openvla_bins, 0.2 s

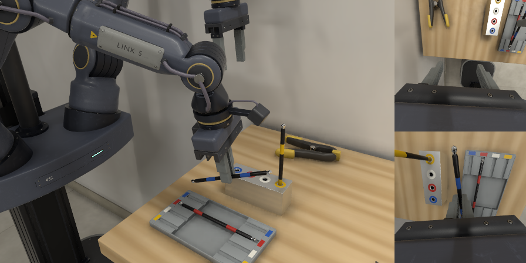R 59 83 661, 22 84 50, -45 54 -71, 7. L 81 -167 799, 14 91 40, -62 40 -68, 70. Camera 487, -6 -89 -46

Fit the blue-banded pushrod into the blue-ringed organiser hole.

129 116 124 119 130 100 0 128 128 128 128 128 128 162
